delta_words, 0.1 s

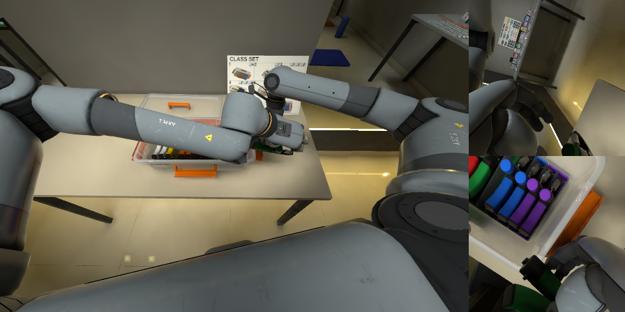R 106 464 363, -11 50 -86, 0 86 51, 53, tips 17 17 123, 27 90 127, 6 85 125, -14 43 57. L 148 380 297, 19 86 47, -97 9 22, 44, tips 17 -16 123, 26 -77 124, 6 -77 124, -13 -40 66. Base. Camera 659, 0 83 56, 100 0 0

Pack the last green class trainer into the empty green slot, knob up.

R right 1 tipaway 0 close 15t502530492i499491501m500477494r500500500 L near 1 tipaway 0 close 1t500499500i500500500m500500500r500500499 B500500500
